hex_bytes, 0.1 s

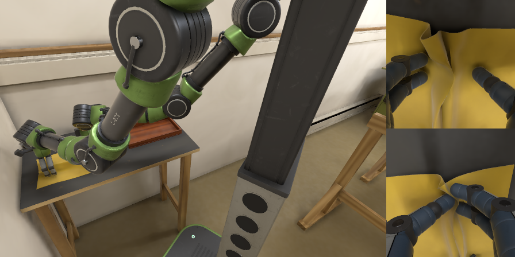R -408 660 731, 0 100 0, 50 0 -86, 0, tips 0 -4 144, 12 8 147, -12 11 145. L -556 688 648, 0 100 0, -50 0 86, 50, tips 0 33 145, 12 -33 147, -12 -34 147. Base. Camera 1526, 4 57 82, 100 -7 0

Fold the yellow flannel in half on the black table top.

800800800800800800FFF800800800800800800800800800800800800800800800ABF8007AC7FF80084C7FF800846800800800800
